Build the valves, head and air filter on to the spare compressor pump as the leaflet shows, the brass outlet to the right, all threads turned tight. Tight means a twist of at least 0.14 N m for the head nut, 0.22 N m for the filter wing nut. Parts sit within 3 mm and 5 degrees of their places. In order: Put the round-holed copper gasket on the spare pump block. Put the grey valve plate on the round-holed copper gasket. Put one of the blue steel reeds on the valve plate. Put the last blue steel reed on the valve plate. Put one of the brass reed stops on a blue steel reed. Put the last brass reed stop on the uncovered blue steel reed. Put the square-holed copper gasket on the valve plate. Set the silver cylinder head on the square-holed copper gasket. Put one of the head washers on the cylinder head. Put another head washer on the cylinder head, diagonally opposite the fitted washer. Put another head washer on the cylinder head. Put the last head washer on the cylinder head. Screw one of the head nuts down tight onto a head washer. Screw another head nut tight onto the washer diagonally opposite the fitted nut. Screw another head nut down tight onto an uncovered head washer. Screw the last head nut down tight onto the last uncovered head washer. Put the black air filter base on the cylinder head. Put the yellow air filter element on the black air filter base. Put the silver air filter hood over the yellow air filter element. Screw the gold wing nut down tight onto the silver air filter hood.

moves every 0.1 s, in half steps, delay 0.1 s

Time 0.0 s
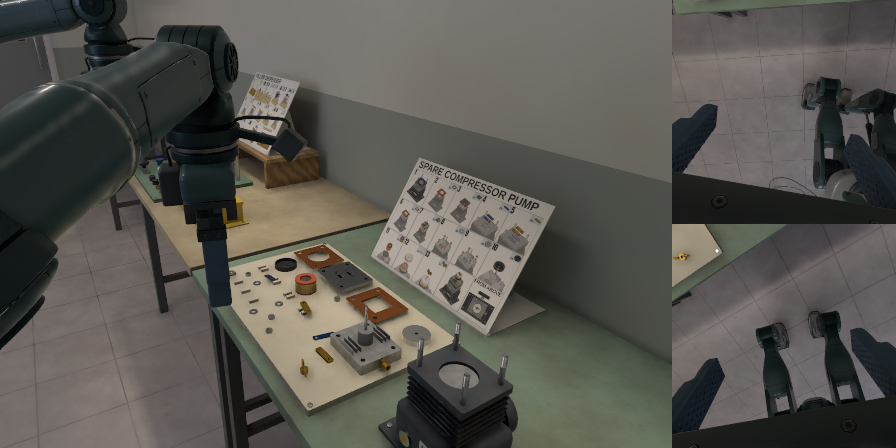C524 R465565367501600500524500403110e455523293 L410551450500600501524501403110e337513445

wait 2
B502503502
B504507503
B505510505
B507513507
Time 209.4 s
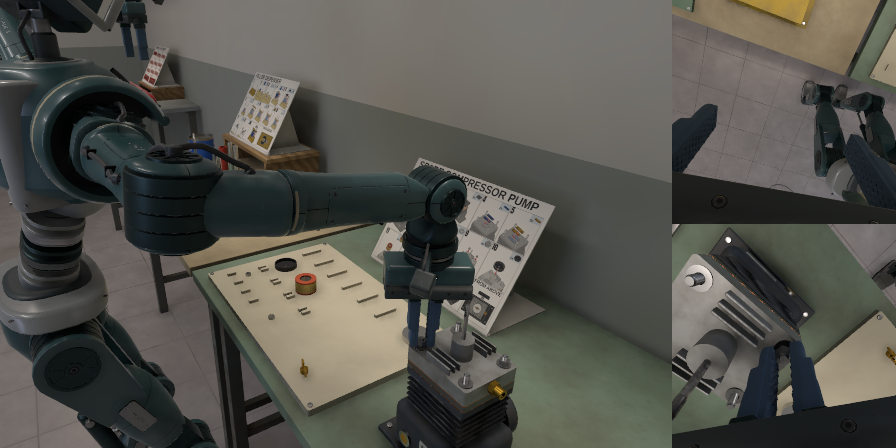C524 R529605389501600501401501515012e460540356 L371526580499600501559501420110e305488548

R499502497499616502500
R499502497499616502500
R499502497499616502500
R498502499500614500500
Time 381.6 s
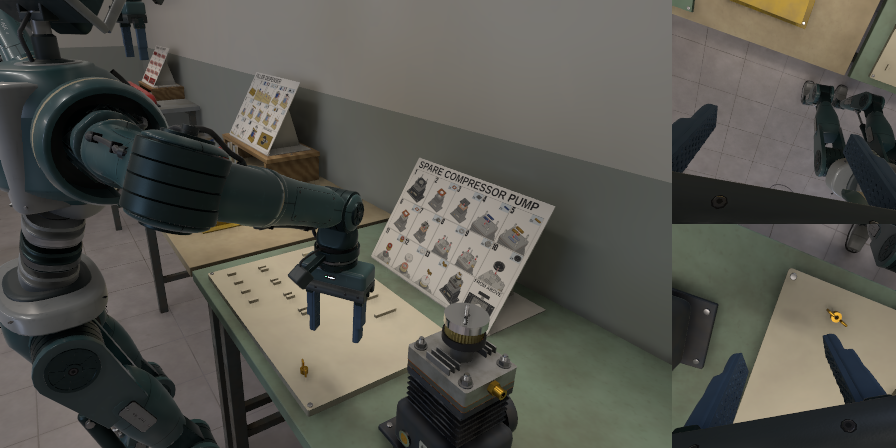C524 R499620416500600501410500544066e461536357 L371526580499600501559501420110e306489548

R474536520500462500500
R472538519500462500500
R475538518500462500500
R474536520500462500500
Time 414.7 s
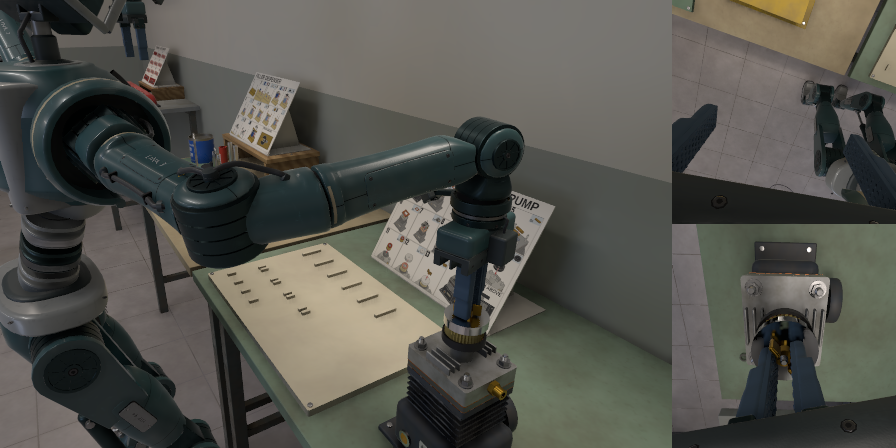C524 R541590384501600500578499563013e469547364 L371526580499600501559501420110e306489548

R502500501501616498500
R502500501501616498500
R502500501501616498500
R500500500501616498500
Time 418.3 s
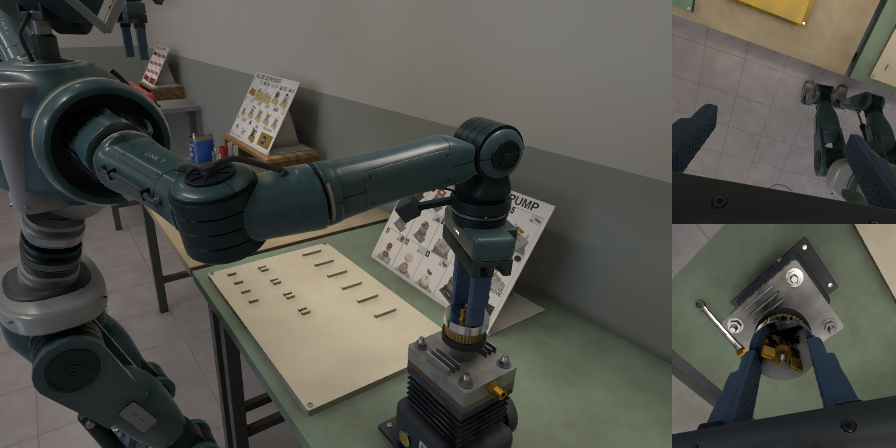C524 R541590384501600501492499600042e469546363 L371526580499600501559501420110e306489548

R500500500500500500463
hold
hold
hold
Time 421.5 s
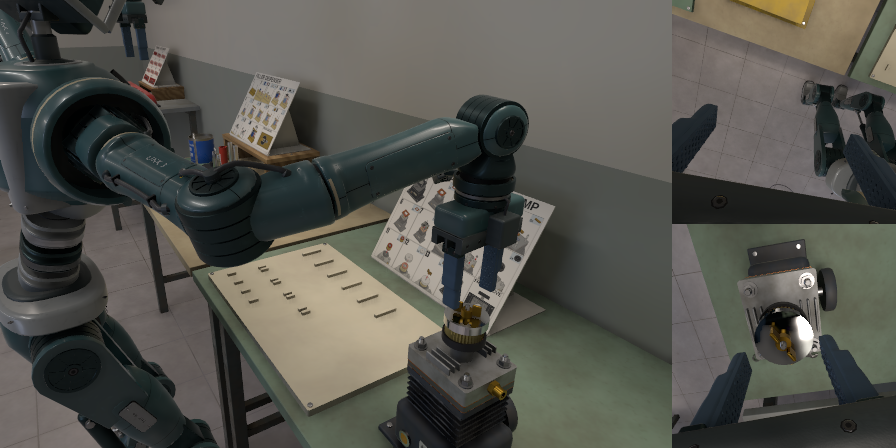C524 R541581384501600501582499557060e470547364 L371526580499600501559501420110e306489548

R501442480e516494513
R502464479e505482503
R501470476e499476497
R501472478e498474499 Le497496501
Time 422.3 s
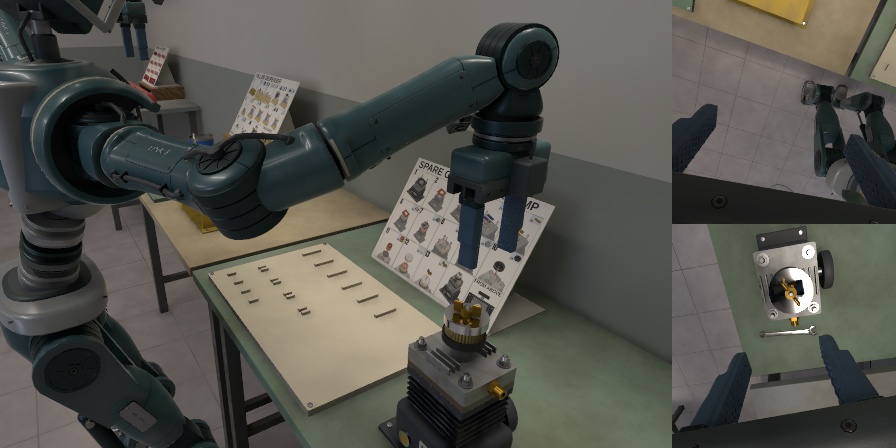C524 R542564376501600500582499557060e473541368 L371526580499600501559501420110e305489548

R499496497500500500500
hold
hold
hold
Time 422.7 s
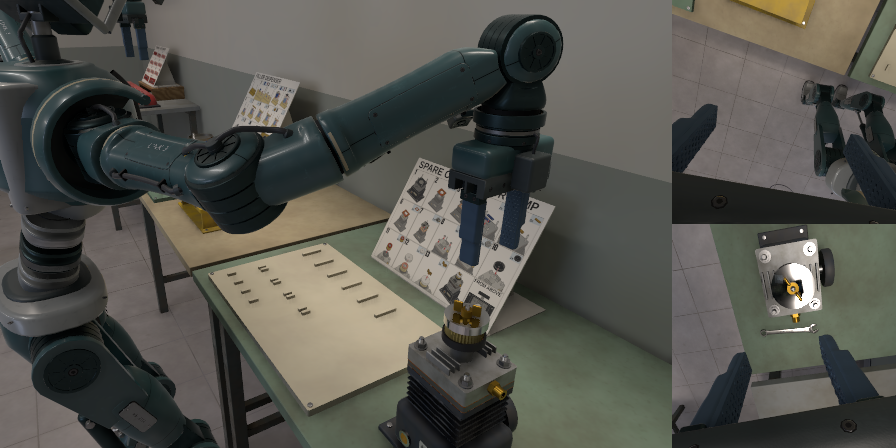C524 R542562374501600500582499557060e473539367 L371526580499600501559501420110e306489548

hold
hold
hold
hold
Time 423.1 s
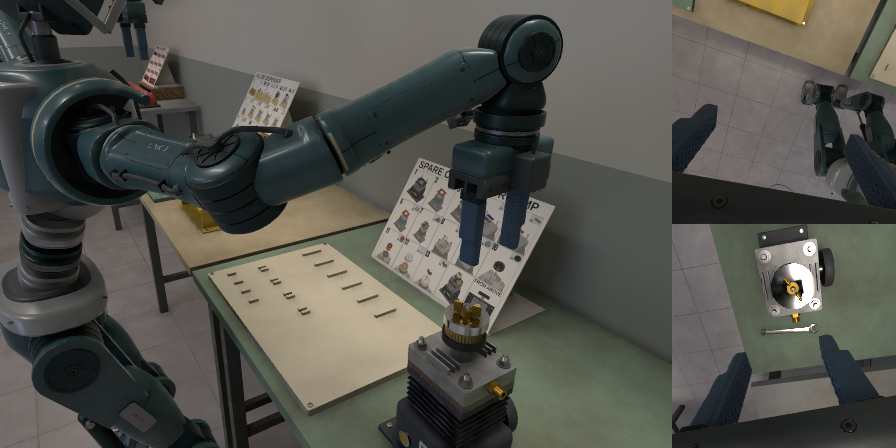C524 R542562374501600500582499557060e473539367 L371526580499600501559501420110e306489548

hold
hold
hold
hold
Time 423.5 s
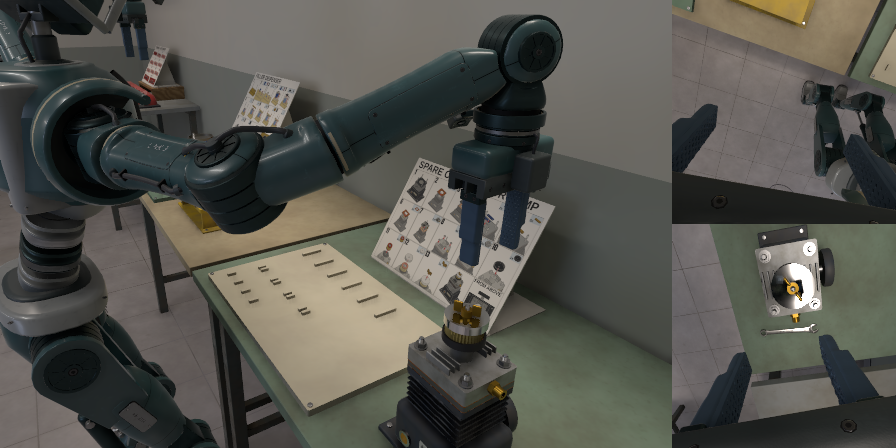C524 R542562374501600500582499557060e473539367 L371526580499600501559501420110e306489548

done
